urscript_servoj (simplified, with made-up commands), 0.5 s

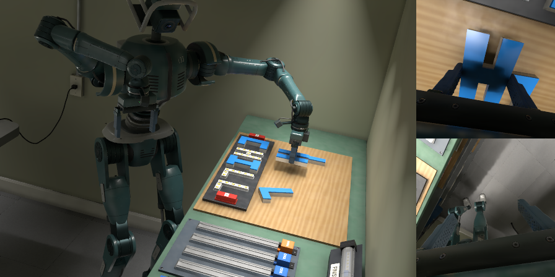R joints -30 133 38 110 -55 79 -139, 406 -264 288, 0 0 -100, 0 -100 0, 110. L joints 75 77 -87 96 -95 80 -120, 418 452 73, 0 2 -100, -65 76 1, 76. Torso joints 445. Base. Camera 1728 -979 977, -72 55 -42, 55 82 12
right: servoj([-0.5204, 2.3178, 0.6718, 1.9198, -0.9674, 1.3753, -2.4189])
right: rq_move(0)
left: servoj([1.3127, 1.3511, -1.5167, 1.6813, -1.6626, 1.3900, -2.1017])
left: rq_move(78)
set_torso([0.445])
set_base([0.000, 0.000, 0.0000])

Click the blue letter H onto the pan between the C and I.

left: servoj([1.2204, 1.5492, -1.5359, 2.2527, -1.7779, 1.3468, -1.7119])
left: rq_move(101)
